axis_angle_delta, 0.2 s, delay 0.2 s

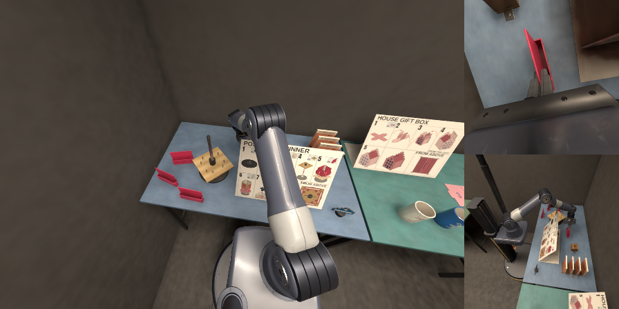R 611 162 65, 2 -37 -93, -100 -7 0, 2. Base. Head 10 53. Camera 15 167 772, 59 10 -80, 17 -99 0

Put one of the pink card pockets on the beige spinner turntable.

position: -1.6 2.6 5.5; rotation: 0.05 -0.03 1.00 7.9; gripper: 0.0
base: 0.0 0.0 0.0
